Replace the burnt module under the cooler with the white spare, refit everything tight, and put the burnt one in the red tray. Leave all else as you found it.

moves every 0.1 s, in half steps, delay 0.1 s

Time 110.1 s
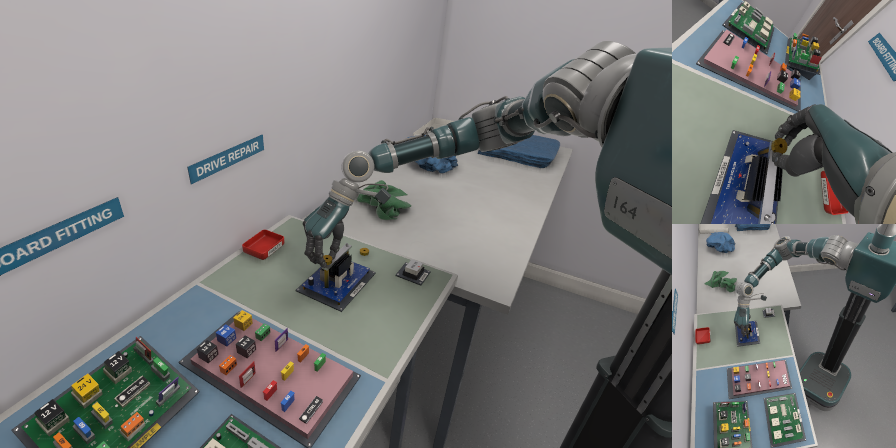C532 R494648441500600501431501428017t515530625i525563626m506562625r490542556l478542551e589578468

R501496499499384499500
R501496499499378499500
R503496500500380500500
R503496500500390500500i497486495r500501499
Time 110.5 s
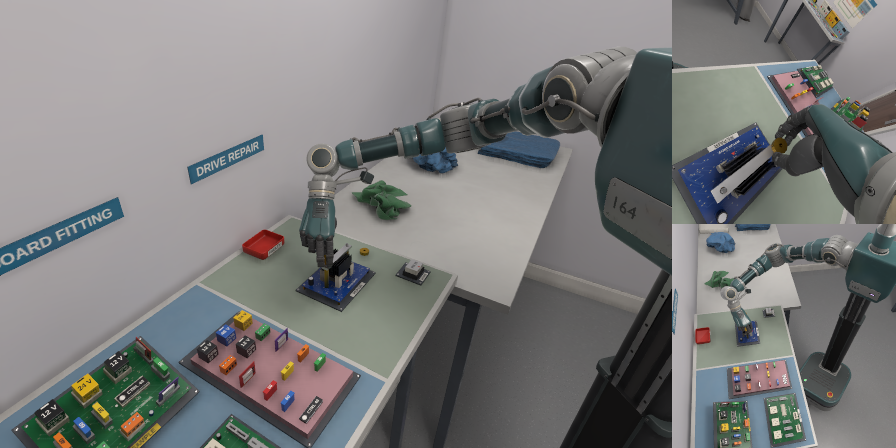C532 R494648441500600500504500400017t515531625i525564626m506562625r490542556l478542551e571578466

R503494500501408499500
R503492500501446499500
R503488500501478499500
R506484500t503516495i497487496m499494498
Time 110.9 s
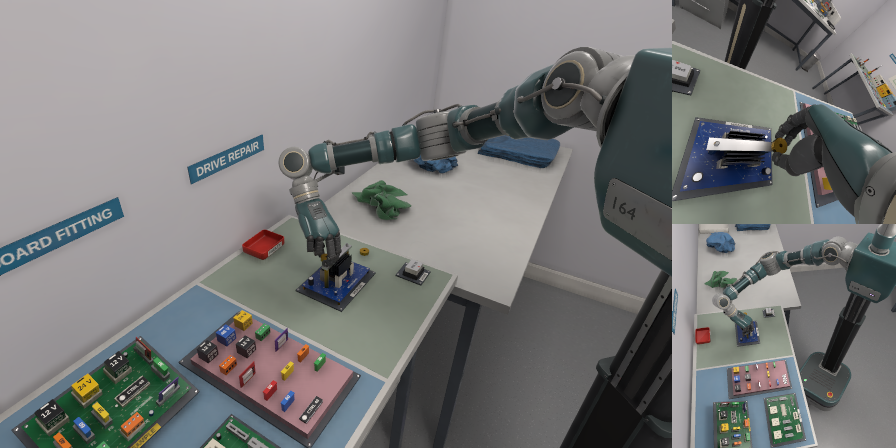C532 R494647441499600499554500416017t515530625i525564626m506562625r490543556l478542550e557580460

R504482499t503514496i498489497m500496499
R504488496
Rt502514496
R503498497
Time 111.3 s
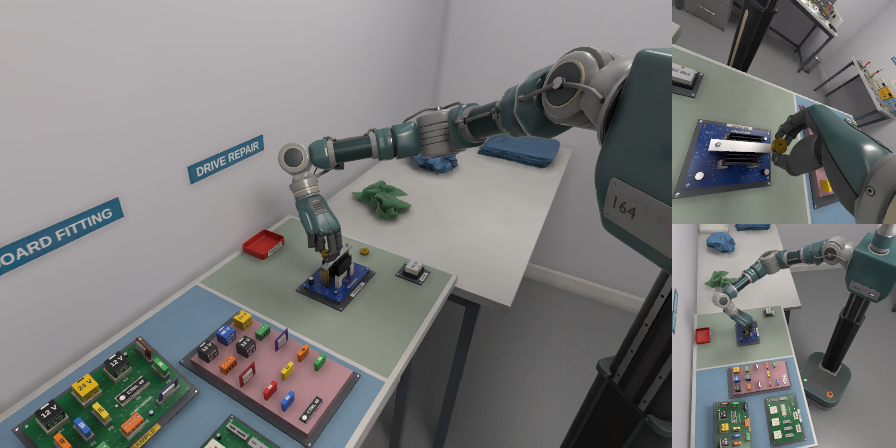C532 R494644441500600500554500416018t516530625i525564626m507562625r490543555l478542550e556579460

hold
hold
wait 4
R494492483500512500500
R485486467500528500500
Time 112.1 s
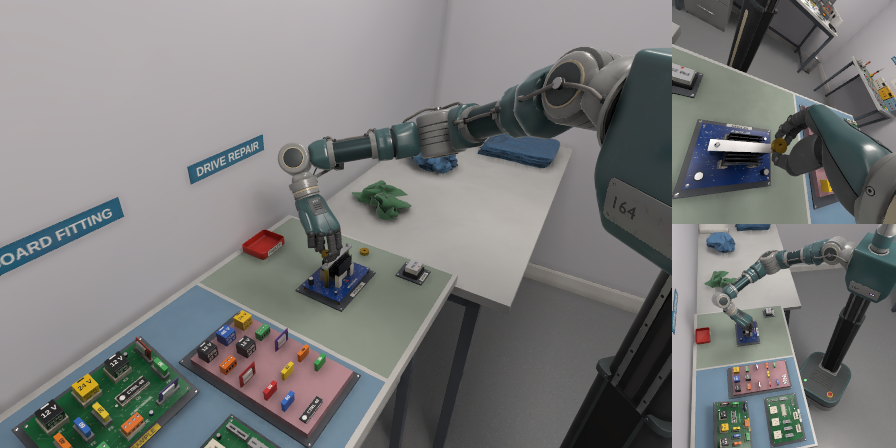C532 R494644441500600500554500416018t516530625i525564626m507562625r490543555l478542550e556579460

R472488449501558501500
R464496440501584501500
R464508440500598500500t502515496i497488496m499495498
R468520447499602501500t502517495i497487496
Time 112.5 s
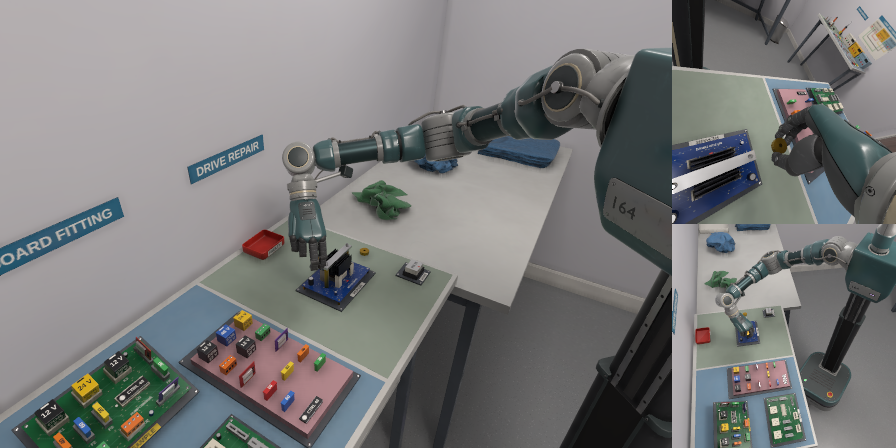C532 R488643431500600501512501401018t516530625i525564626m507562625r490543555l478542550e560581460

R478534460500604503500t502519494i497486495m500493497
R485546473500604503500
R493556484500602503500
R497562491500598503500
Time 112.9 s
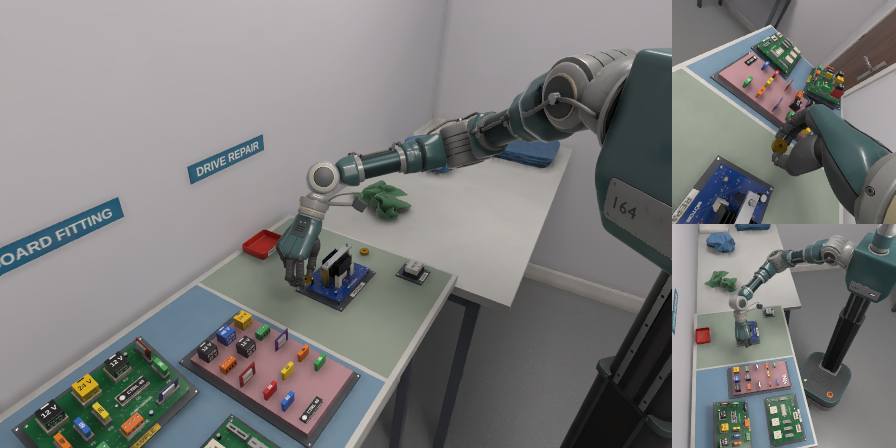C532 R483651424501600500443501418017t516530625i524563626m506561625r490543555l478542550e571585461

R501566496500594503500e553558465
R501568496500586503500e553582440
R503558497501562501500e539572439
R501540499503534503500
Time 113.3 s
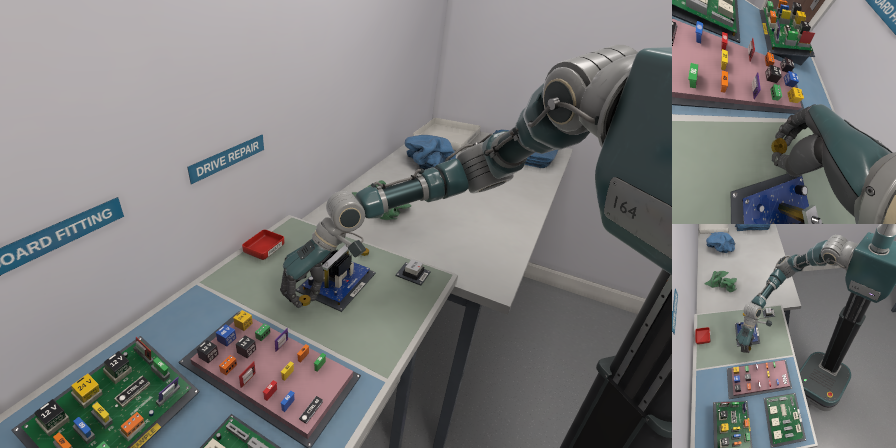C532 R482665423501600499406500467017t516530625i524563626m507561625r490543555l478542550e581596455

R501526501t502517494i498488496m499495498
R503520500t502515495m499496498
R503512500t502514496i498489497m500497499
hold
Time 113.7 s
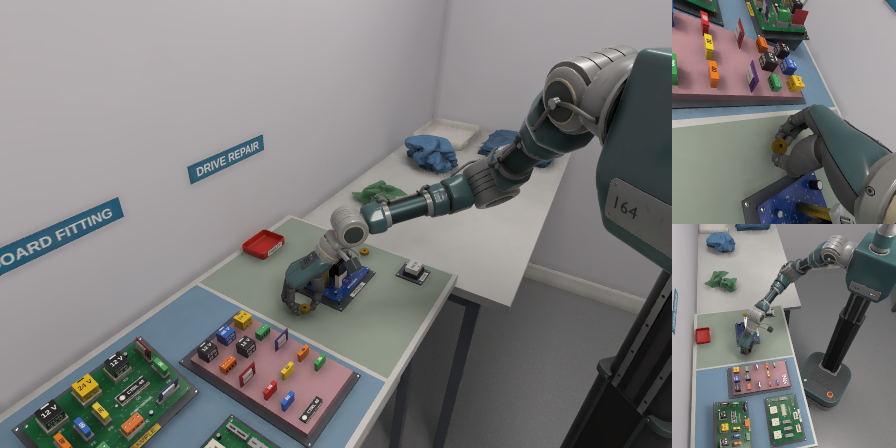C532 R482670423500600500403500475017t515529624i524563626m506561625r490543555l478542550e584602449

hold
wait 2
Rt501508498i499494498m500498499
Rt500501500i500499500m500499500
R501498499t500499500i500501500m500501500
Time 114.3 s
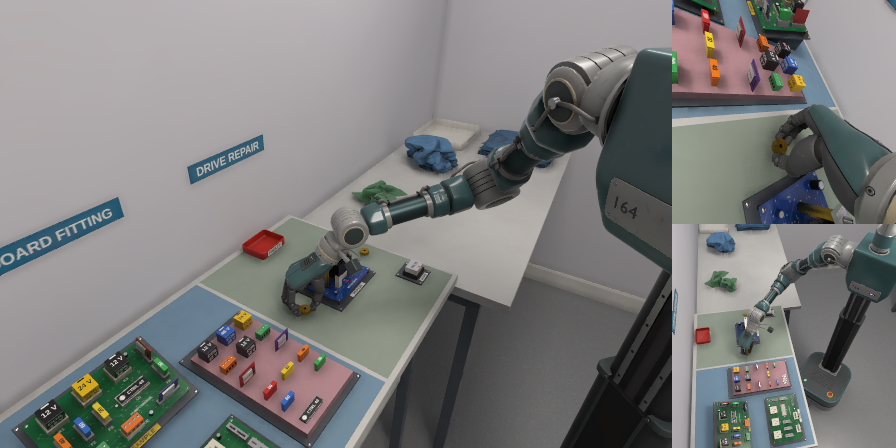C532 R482670423500600500403500475018t515529625i524563626m506562625r490543555l478542550e584603449

Rt500499500i500502500m500502500
Rt500499500i500503500m500503500
Rt500498500i500503500m500503500
Rt500493500i500509500m500508500r500499502l500499501
